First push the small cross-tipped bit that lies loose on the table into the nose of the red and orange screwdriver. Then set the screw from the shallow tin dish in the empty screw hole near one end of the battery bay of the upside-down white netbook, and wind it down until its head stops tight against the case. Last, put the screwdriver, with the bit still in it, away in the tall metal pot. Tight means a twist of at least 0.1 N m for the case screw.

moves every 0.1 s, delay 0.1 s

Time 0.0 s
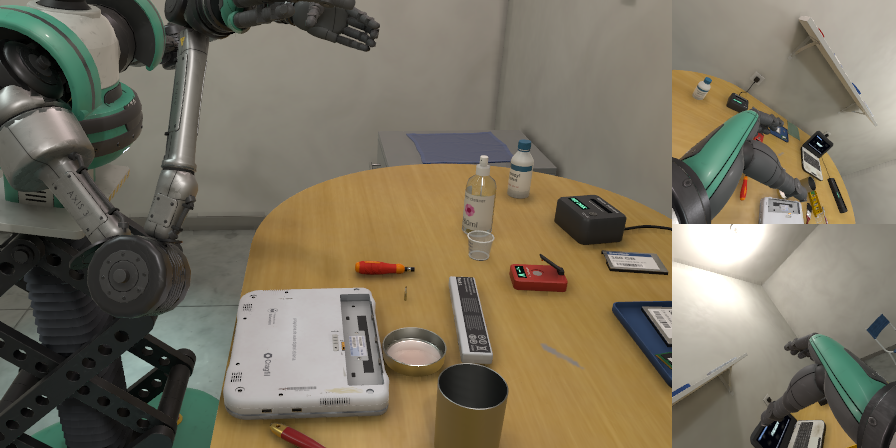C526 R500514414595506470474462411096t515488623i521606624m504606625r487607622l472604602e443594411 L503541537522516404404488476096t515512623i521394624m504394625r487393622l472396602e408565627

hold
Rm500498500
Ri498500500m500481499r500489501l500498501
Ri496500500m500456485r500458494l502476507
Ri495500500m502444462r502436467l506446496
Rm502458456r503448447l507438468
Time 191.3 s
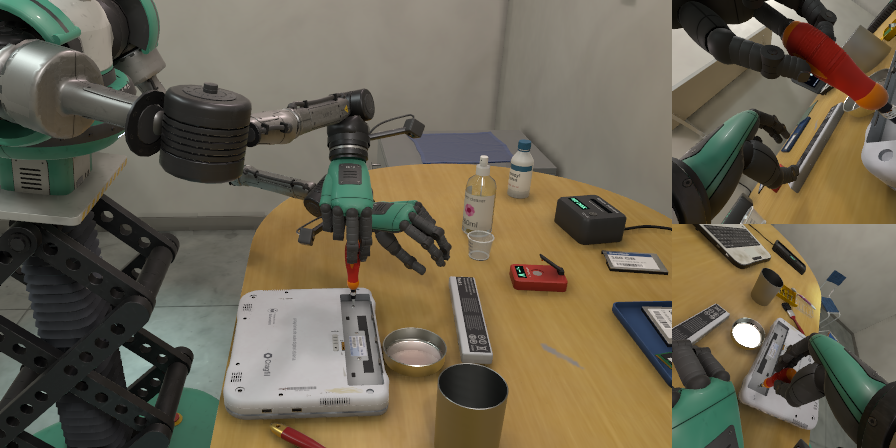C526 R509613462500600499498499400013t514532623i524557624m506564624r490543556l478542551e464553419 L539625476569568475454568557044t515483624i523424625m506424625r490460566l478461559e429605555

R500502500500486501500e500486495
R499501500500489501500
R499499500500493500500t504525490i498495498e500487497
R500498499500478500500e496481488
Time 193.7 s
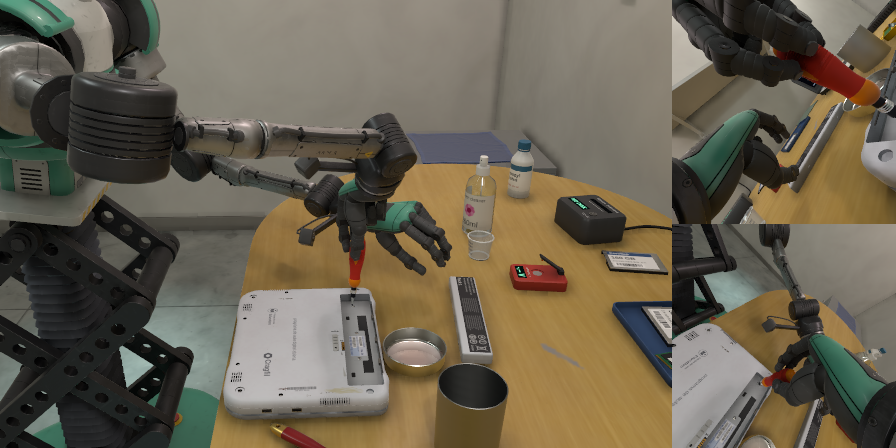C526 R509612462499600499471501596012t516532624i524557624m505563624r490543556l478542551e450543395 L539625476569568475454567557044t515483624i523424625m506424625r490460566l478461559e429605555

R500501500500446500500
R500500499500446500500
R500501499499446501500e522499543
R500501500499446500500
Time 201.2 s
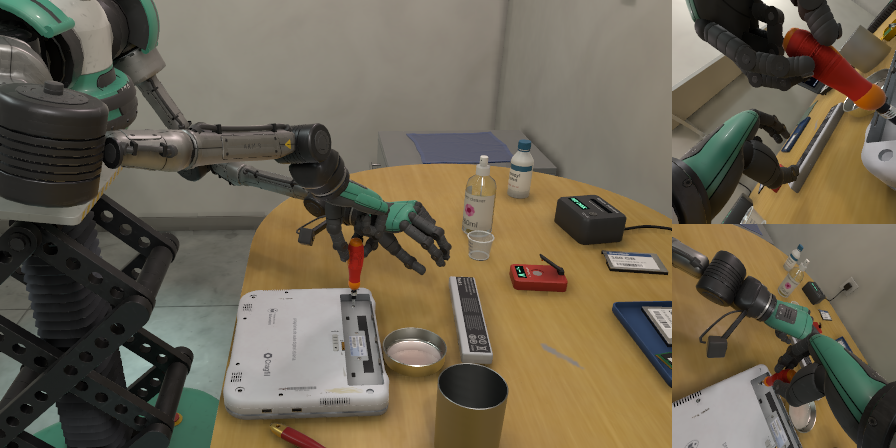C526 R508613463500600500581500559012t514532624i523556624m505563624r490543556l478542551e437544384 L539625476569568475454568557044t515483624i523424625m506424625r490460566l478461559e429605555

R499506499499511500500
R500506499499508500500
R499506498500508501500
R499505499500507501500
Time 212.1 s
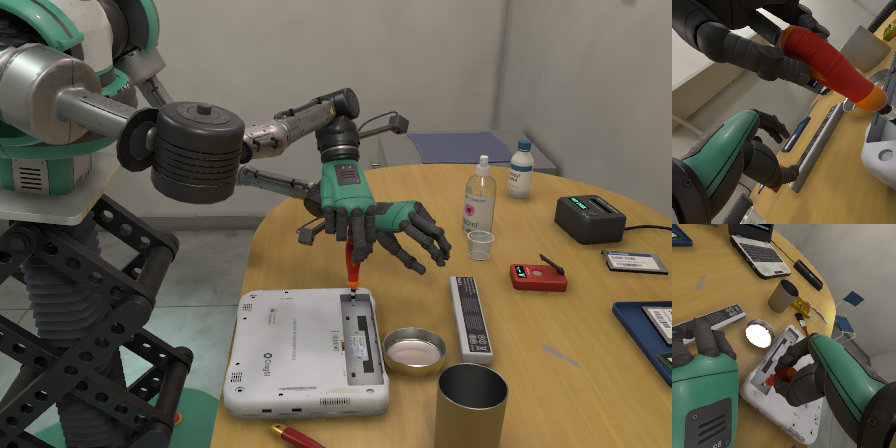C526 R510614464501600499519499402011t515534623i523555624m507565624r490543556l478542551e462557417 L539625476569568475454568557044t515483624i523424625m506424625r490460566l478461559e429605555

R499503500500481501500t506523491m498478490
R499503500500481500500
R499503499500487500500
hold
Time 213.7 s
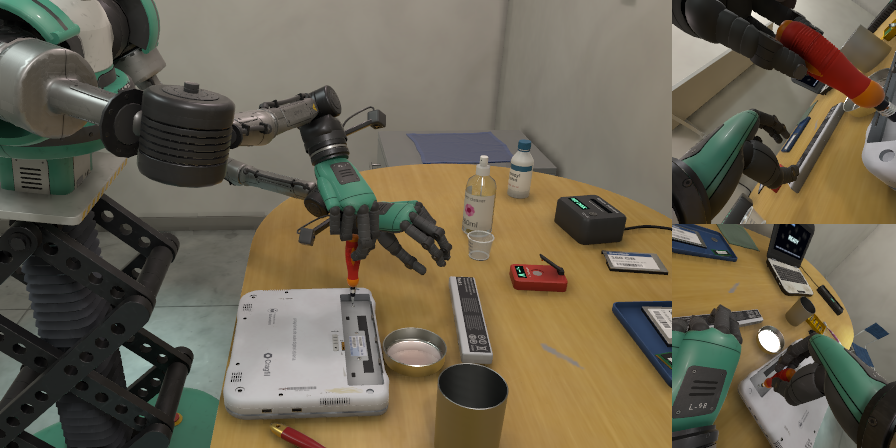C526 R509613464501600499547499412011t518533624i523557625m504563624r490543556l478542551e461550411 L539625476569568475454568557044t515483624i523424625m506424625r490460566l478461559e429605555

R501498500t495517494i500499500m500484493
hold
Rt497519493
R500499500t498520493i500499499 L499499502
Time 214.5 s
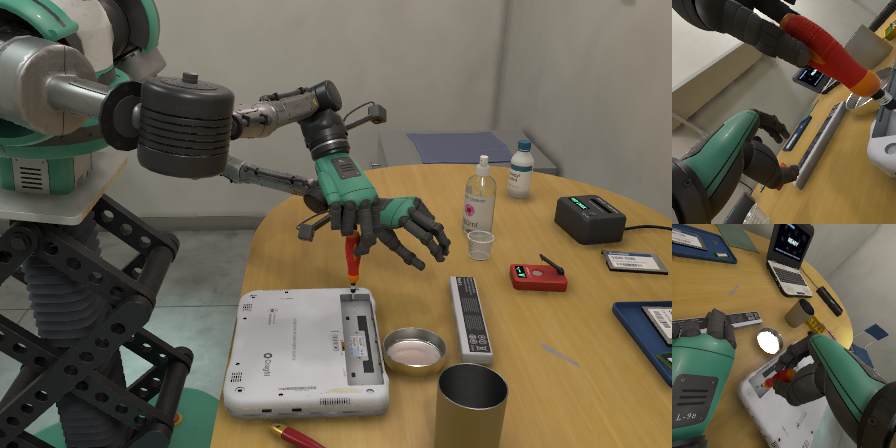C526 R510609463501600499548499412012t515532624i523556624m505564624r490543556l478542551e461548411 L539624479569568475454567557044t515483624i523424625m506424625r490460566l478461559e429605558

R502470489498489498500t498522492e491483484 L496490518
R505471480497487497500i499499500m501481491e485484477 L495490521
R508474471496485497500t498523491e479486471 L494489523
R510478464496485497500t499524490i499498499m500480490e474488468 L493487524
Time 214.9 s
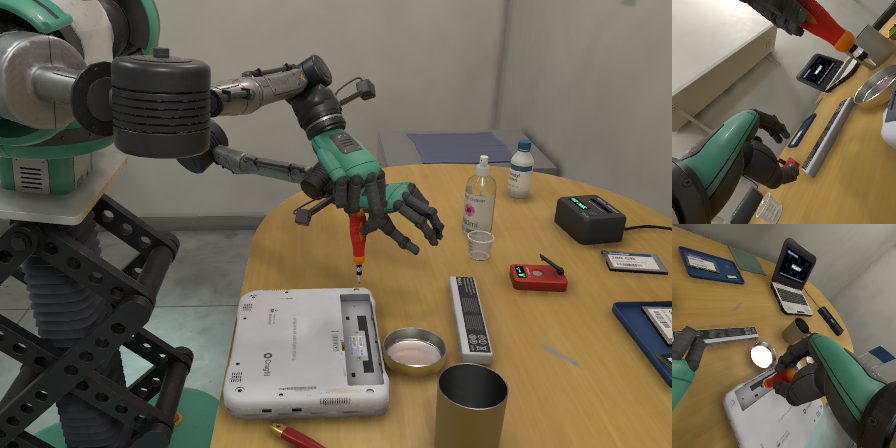C526 R511597457506600496562493422012t515532624i523556624m507564625r490543556l478542551e457541404 L537620487569568475454568557044t515483624i523424625m506424625r490460566l478461559e428605566

R512482458497485496500t500525490e468492466 L491487524
R514485456497485496500t502525490m496480490e464499466 L490486523
R514487454497486496500 L489486523
R514491454497487497500 L488486523
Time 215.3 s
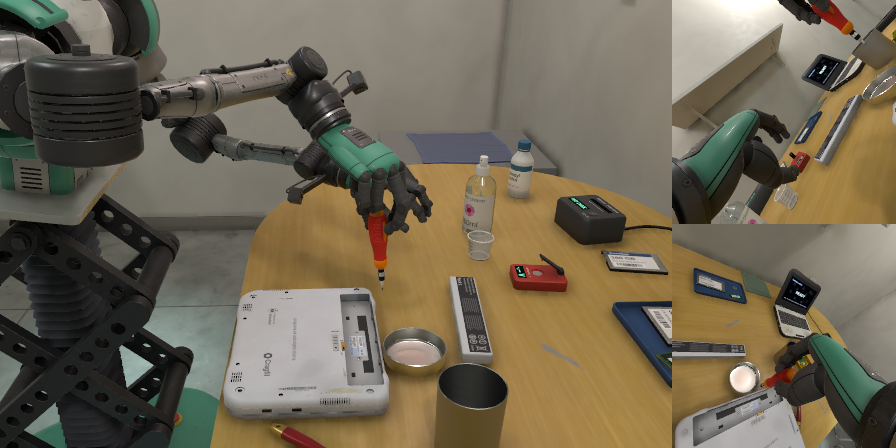C526 R517591441511599493575487436013t512532624i523555624m508564625r490543556l478542551e444537390 L533615496569568475454567557044t515483624i523424625m506424625r490460566l478461559e426603578

R514495454497487497500m500479489 L488486522
R515498453497488496500 L488487521
R516501452498489497500 L488488519
R515502454498489497500t498522491m504478489 L490489516
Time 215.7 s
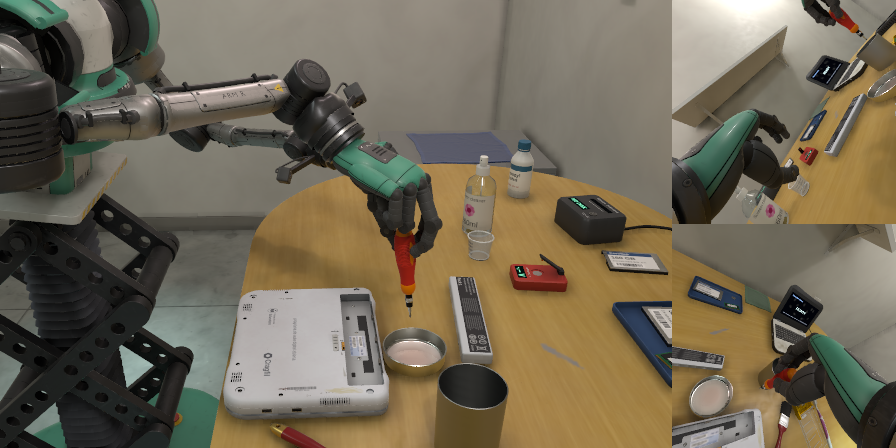C526 R524588418518598491586480454010t516535623i523555624m501564625r490543556l478542551e429539380 L527609507569568475454567557044t515483624i523424625m506424625r490460566l478461559e422601588

R514502456498490497500 L491491514
R513502462498492497500m502480490 L493493512
R510501471499494498500i500501501m496481491 L495493510
R507500482499496498500 L496495507
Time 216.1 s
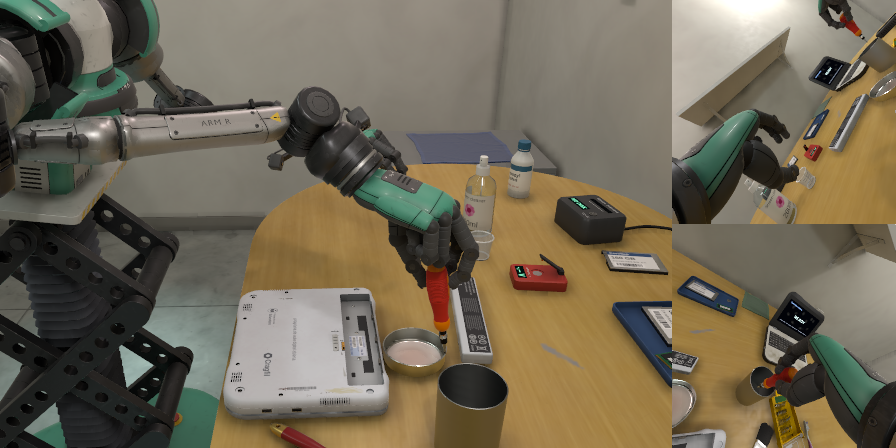C526 R530589401523597491591476467011t511534623i523553623m508566625r490543556l478542551e420541376 L524605512568568475454567557044t515483624i523424625m506424625r490460566l478461559e418598595

R503500492t503521493i500503502m498477489
hold
R499500500500500500500t503520493i500501500
Rt501521492i500498499
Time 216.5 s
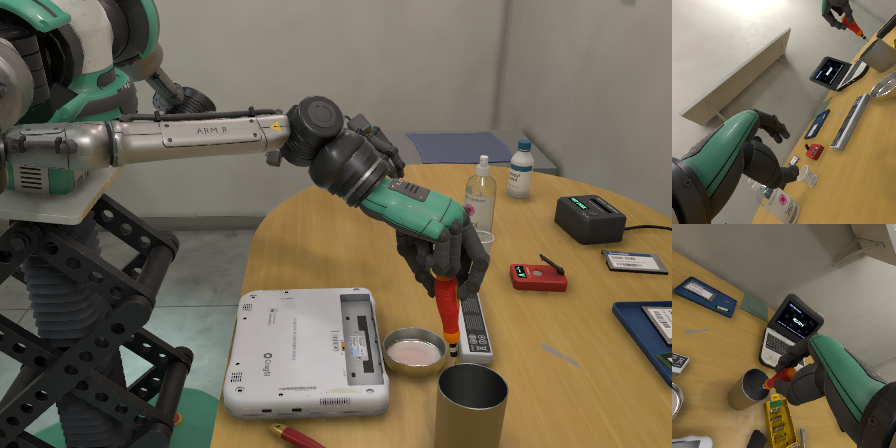C526 R531589397524597491592474469011t514534624i523556625m504565625r490543556l478542551e418541376 L523604514568568475454567557044t515483624i523424625m506424625r490460566l478461559e417597597

hold
R502501500t498522491m501478488e502506500 Le502506501
R506505498500500501500
R511511495501500502500
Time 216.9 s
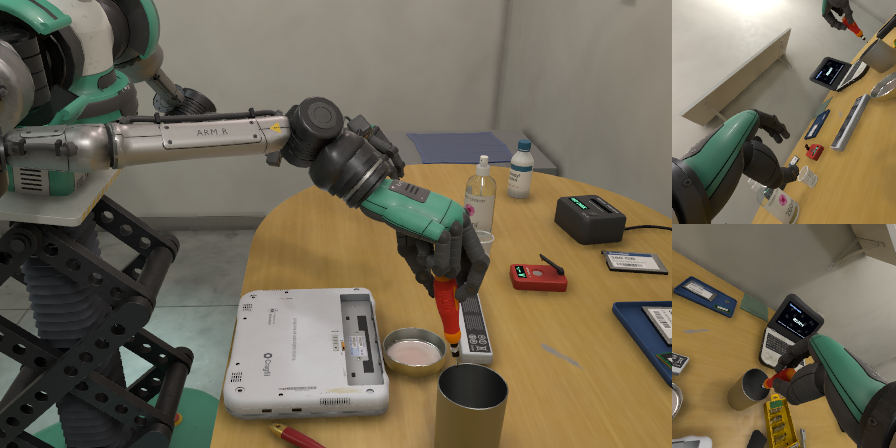C526 R531590397524597491592475469010t516534624i523556624m503564625r490543556l478542551e418541376 L523604513568569475454567557044t515483624i523424625m506424625r490460566l478461559e418598597

R515514493
R514523492501500502500
R512528493t496522491i499498499m504478488
R510531495501500501500
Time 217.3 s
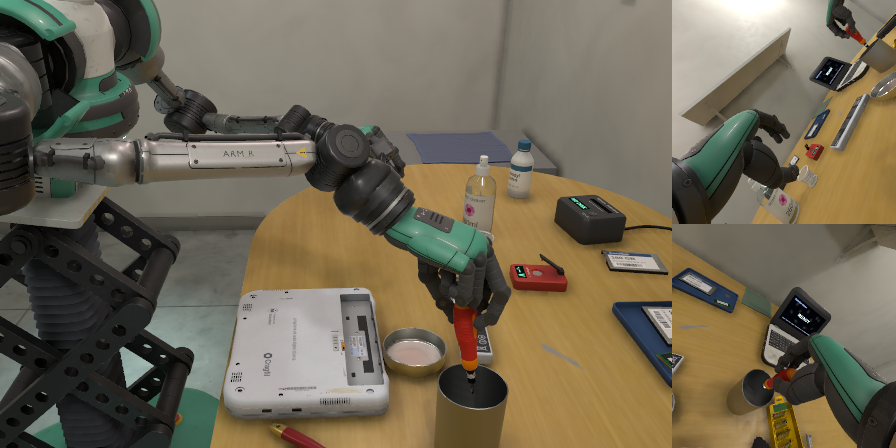C526 R537598394521597492592478469009t517534623i523555624m501563624r490543556l478542551e423543377 L523604514568568475454567558044t515483624i523424625m506424625r490460566l478461559e418598597

R507531497501500501500
R505528498500500501500
R503524499t494521491i500499500
R502519499
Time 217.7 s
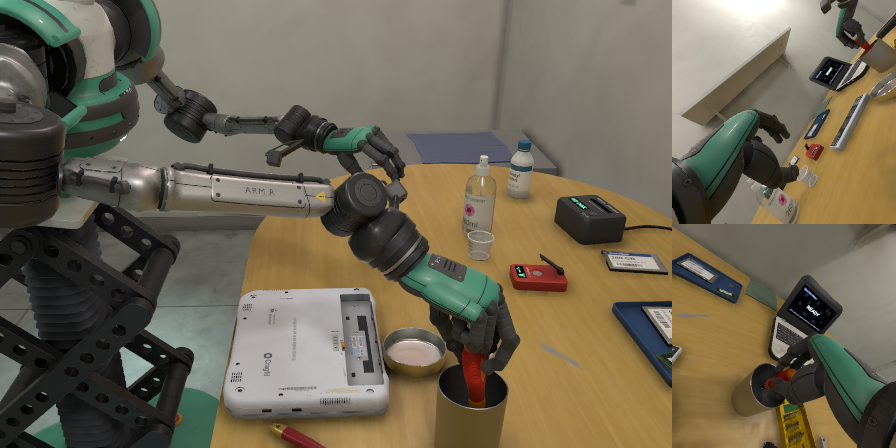C526 R540611393519598493593480469008t517535623i522555624m499562624r490543556l478542551e428546380 L523604513568569475454567558044t515483624i523424625m506424625r490460566l478461559e418599597

R501513500
R501508500
Rt493521491i500499499m506479489
R500500500
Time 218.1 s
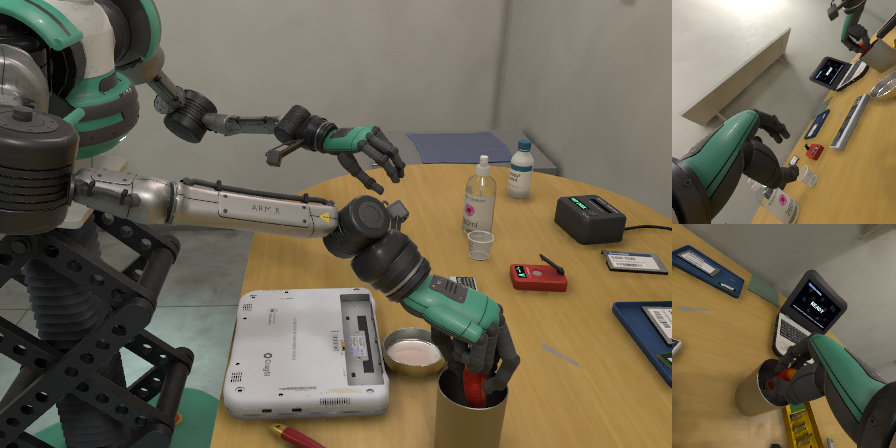C526 R541616393519598493593480469008t516535623i523555624m499562624r490543556l478542551e430548381 L523604513568569475454567558044t515483624i523424625m506424625r490460566l478461559e418599597

Rt492522491m504481491
Rt497524490i500502501m497483493
R500501500t504517494i501506502m496484493
R500503500t509508499i500501500m499488496
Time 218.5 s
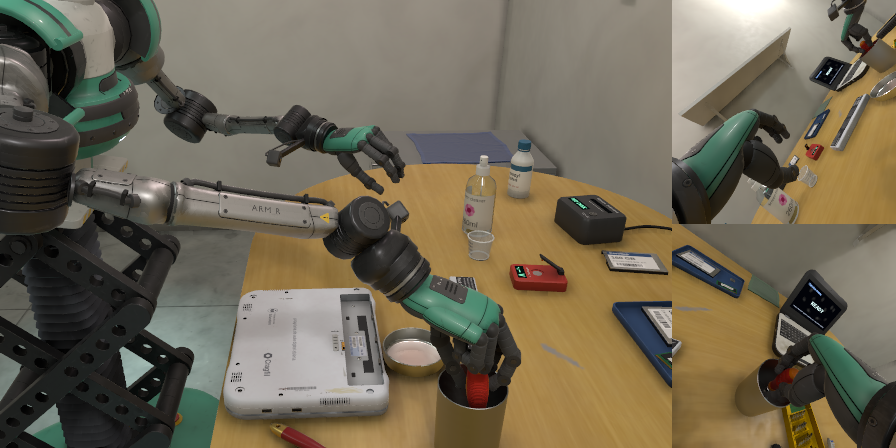C526 R541616393519598493593479469011t504533623i523554623m507565625r490543556l478542551e430548381 L523604514568569475454567557044t515483624i523424625m506424625r490460566l478461559e418599597

R500504500t510507499m499487495
R500504500
R500499500t503514496i500497499m499486494
hold
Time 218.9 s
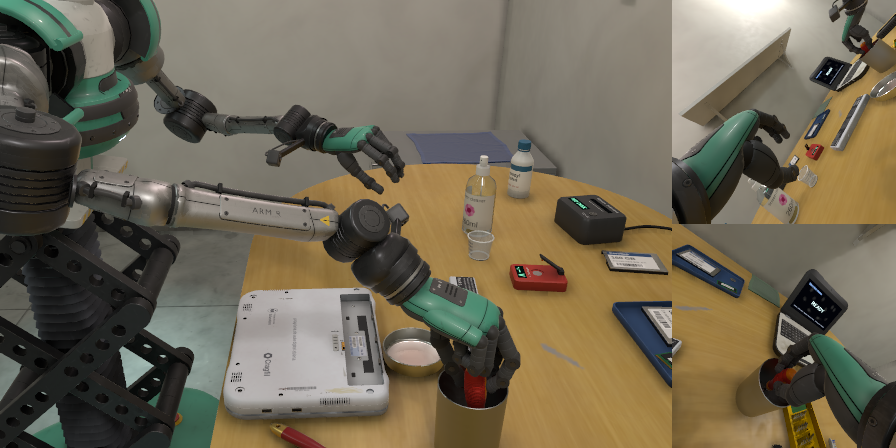C526 R541617393520598493593479469014t513531624i523556624m507564625r490543556l478542551e431549381 L523604514568568475454567557044t515483624i523424625m506424625r490460566l478461559e418598597

Rt500516495i499496499
R499500500i499497499
hold
hold
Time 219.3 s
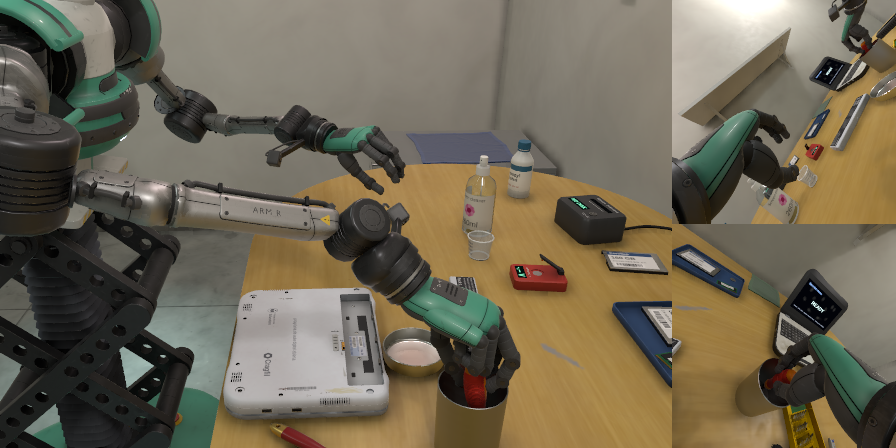C526 R541617392519598493593479469013t514531624i523554624m506563625r490543556l478542551e430549381 L523604513568569475454567558044t515483624i523424625m506424625r490460566l478461559e418599597

Rt501511498i500499500m500491497
Rt500502499i500499500m500498499
Rt500499500i500501500m500501500
Rt500499500i500502500m500501500
Rt500499500i500503500m500502500
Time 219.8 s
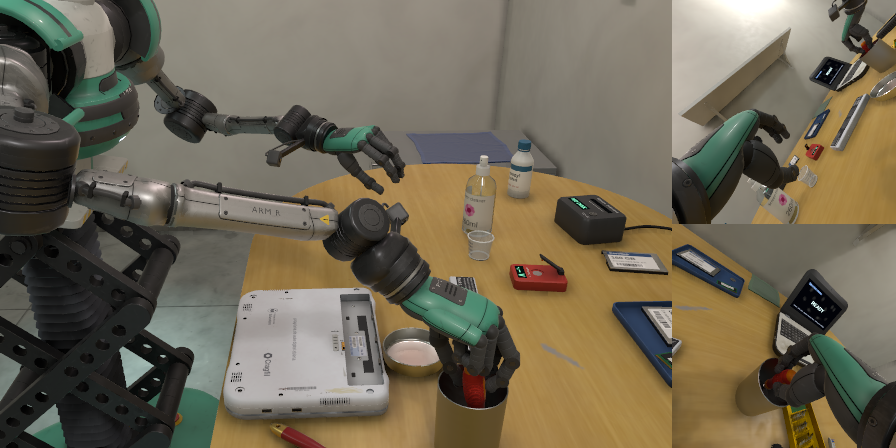C526 R541617393519598493593479469015t514529624i523555624m506564625r490543556l478542551e430549381 L523604514568568475454567557044t515483624i523424625m506424625r490460566l478461559e418599597

Rt500498500i500503500m500502500
R500500500t500493500i500510501m500507500r500499502l500499501
Rt501494500i500511501m500505500r500496504l501498505
Rt501497500i501510501m500503500r500499505l500499503
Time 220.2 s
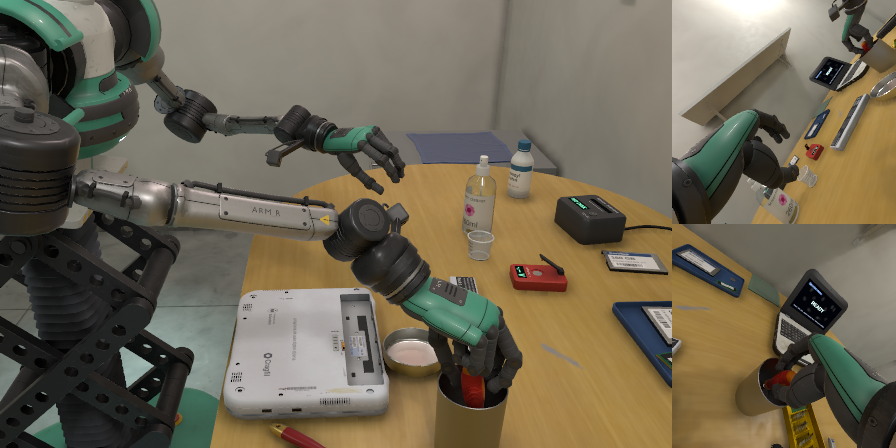C526 R541617392519598493593479469026t514525624i523562624m506569625r490543557l478542551e430549381 L523604514568569475454567557044t515483624i523424625m506424625r490460566l478461559e418599597

Rr500499503l501498506
Rr500501505
Ri500501500
Rt501500500l500500502
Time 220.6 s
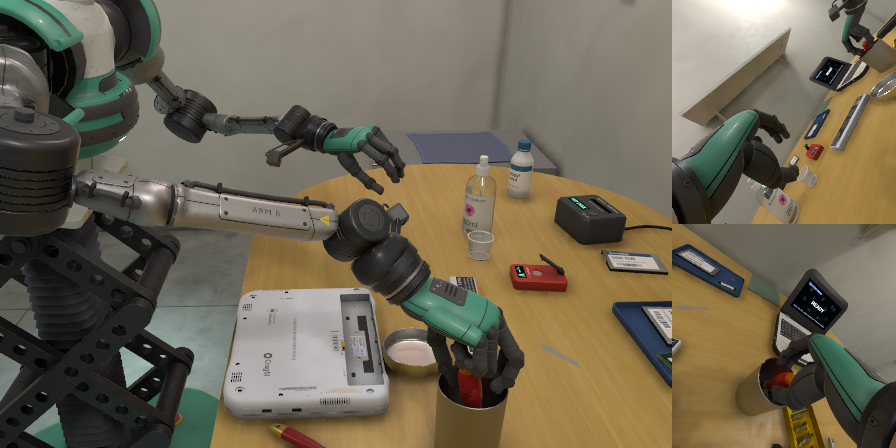C526 R541617392519598493593479469032t514523624i524569625m506571625r490541561l479539557e430549381 L523604514568569475454567557044t515483624i523424625m506424625r490460566l478461559e418599597

Rr500500502
Rl500500501
hold
R500498500r500499501
R500494500
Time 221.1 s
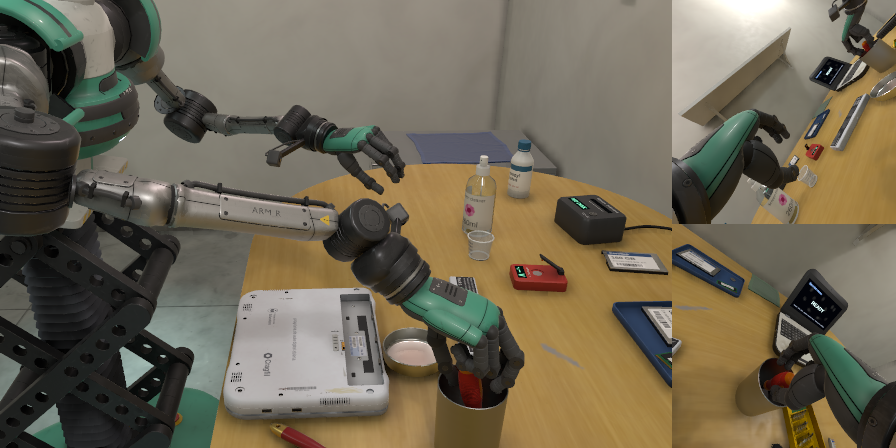C526 R541617392519598493593479469032t515523624i524570625m506571625r490541565l478539559e430549381 L523604514568569475454567557044t515483624i523424625m506424625r490460566l478461559e418599597

R500488500
R499481500
R498475500
R496469499
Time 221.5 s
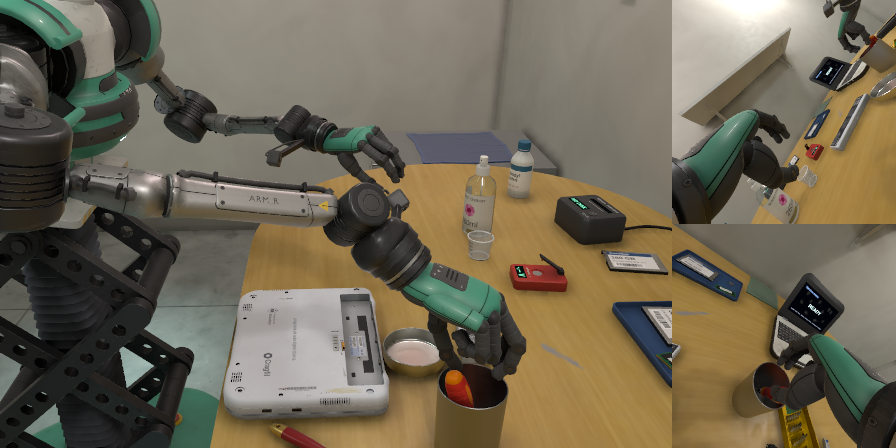C526 R541611392519598493593479469032t515523624i524570625m506571625r490540566l478539559e429547380 L523604514568569475454567557044t515483624i523424625m506424625r490460566l478461559e418599597

R492466496
R486467491
R478473484
R470479477
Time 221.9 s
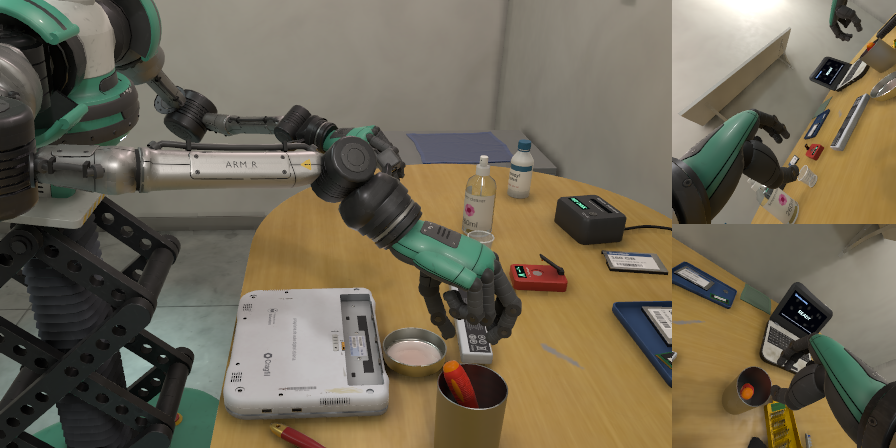C526 R537599391519598493593479469032t515523624i524570625m506571625r490540566l478539559e424545378 L523604514568569475454567557044t515483624i523424625m506424625r490460566l478461559e418599597

R466485472
R466489471
R469492473
R475494479
